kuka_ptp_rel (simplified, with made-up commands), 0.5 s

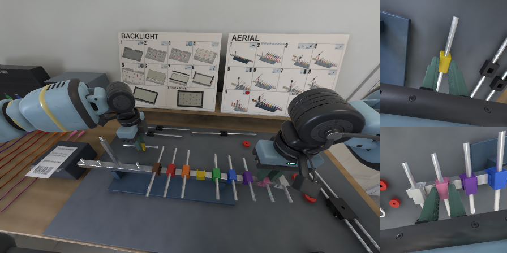R joints 130 48 -92 128 -81 90 -100, 394 -180 104, 2 0 -100, -1 100 0, 17. L joints 122 47 -93 104 91 -88 -32, 512 237 49, 1 -1 -100, 100 3 1, 17. Torso joints 376. Base. Camera 207 9 435, 74 7 -67, 10 -99 0

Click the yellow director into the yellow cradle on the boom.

R: PTP_REL {A1 1.53, A2 0.02, A3 1.67, A4 0.07, A5 2.10, A6 1.49, A7 0.27}
R: GRIP(0.0)
L: PTP_REL {A1 1.23, A2 0.19, A3 1.15, A4 0.39, A5 1.23, A6 -1.74, A7 0.22}
L: GRIP(0.0)
